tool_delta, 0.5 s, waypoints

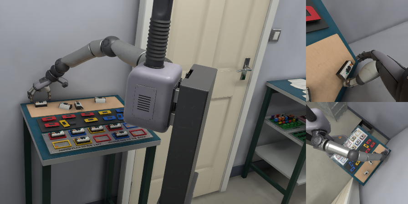R -453 731 1486, -10 98 20, -89 0 -46, 70, tips 13 -2 104, 20 81 105, 5 80 105, -8 34 55. Base. Camera 1626, 6 41 91, 99 -13 0

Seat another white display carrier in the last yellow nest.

R502500501500500500501t500500500i500500500m500500500r500500499 B500500500
